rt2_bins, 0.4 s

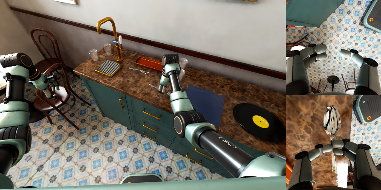R 624 -156 979, 1 1 -100, -85 53 0, 0, tips 0 -11 129, 12 6 130, -12 6 130. L 578 484 1039, 11 -7 -99, -95 -31 -8, 30, tips 0 24 129, 12 -23 130, -12 -23 130. Base. Camera 131 -1 1559, 62 -2 -78, -4 -100 0

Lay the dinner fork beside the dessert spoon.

0 131 121 141 134 121 72 254 128 128 128 128 127 128 128 128 128 128 128 128 128 128 128 194 128 128 128 128 128 128 128 128 128 128 128 128
